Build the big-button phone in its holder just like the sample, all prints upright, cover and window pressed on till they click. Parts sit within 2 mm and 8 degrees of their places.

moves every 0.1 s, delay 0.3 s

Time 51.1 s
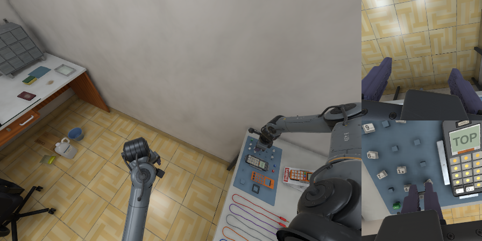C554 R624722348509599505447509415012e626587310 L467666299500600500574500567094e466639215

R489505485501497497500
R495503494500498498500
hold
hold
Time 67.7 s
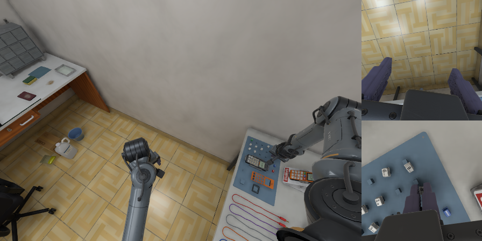C554 R652727340524594524570500428008e621587314 L467666299500600500574500567094e466639215

R501497501507509492500e501501499
R500498501507510491500
R502498500506508492500e498503500
R500498501504505495500
hold
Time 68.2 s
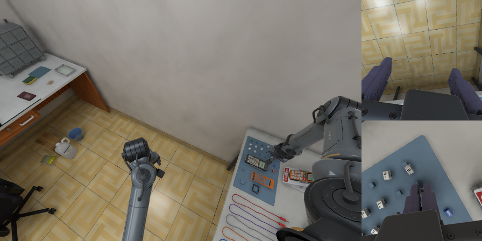C554 R652726341531591527565500424012e621587314 L467666300500600500574500567094e466639215

hold
hold
hold
hold
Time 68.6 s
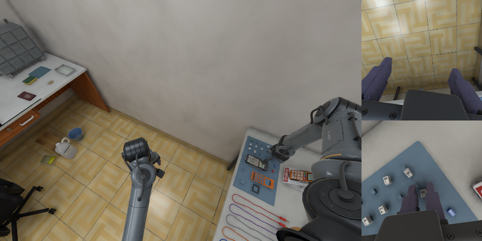C554 R652725341541586529558500419016e620588315 L467666299500600500574500567094e466639215

R501503500500498500500
R501506500500497500500
R500507499e500507498
R500506499e500506498
R501504500e501504498
R499502501
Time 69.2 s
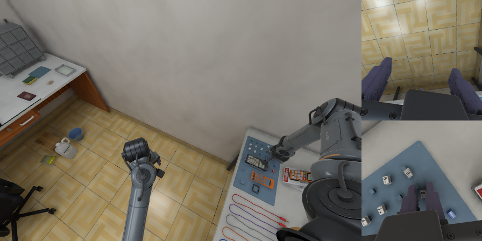C554 R652727341540586530560500420016e619590315 L467666299500600500574500567094e466639215

hold
hold
R500501500500500500492
hold
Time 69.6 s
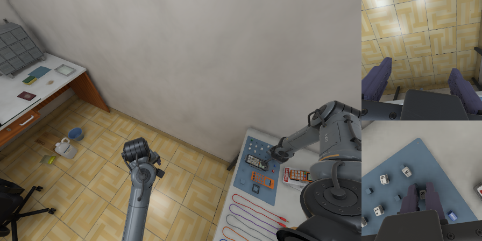C554 R653728341540586530561500420016e620592314 L467666299500600500574500567094e466639215

hold
hold
hold
hold
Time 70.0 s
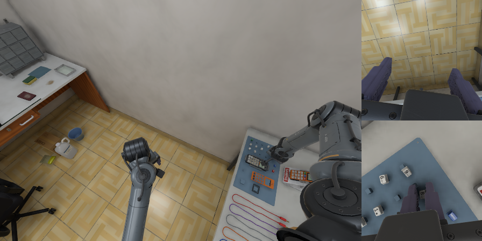C554 R652728341540586530561500420009e620592314 L467666299500600500574500567094e466639215

R500496500500500500497
R500492500
R500489500
R500487500
R502491499500504500500
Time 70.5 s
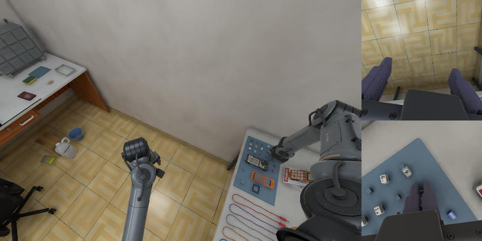C554 R652727341540586530561500421008e620591314 L467666299500600500574500567094e466639215

R504496497500509500500
R505499495500512500500
R507499493500514500500
R508500492500514500500
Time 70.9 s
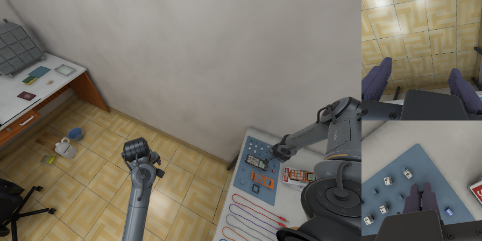C554 R653723340541586528557500418008e623586313 L467666300500600500574500567094e466639215

R506501493500514500500
R504502495500512500500
R503502497500509500500
R501502498500505500500
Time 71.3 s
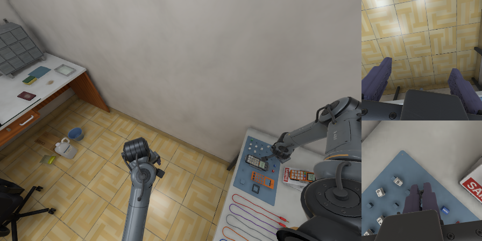C554 R656723337546586519539500408008e623587313 L467666299500600500574500567094e466639215

hold
R500500500
hold
hold
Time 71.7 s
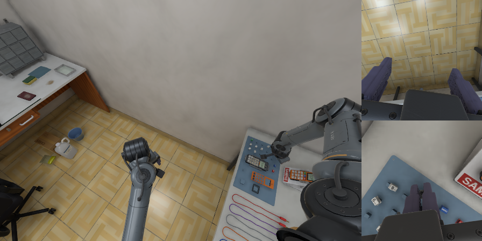C554 R657724336548586514528500404008e621588314 L467666299500600500574500567094e466639215

R500505500
R500511500
R499511500
R500508501
R500505500
R500503500500501500508
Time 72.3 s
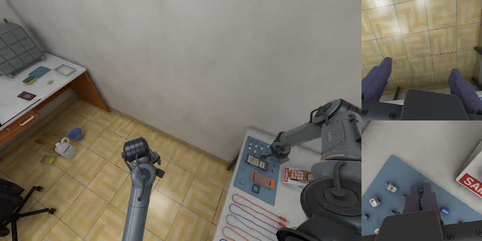C554 R657726336548586514528500404008e620591314 L467666300500600500574500567094e466639215

R500501500
R500500500500500500500
hold
hold
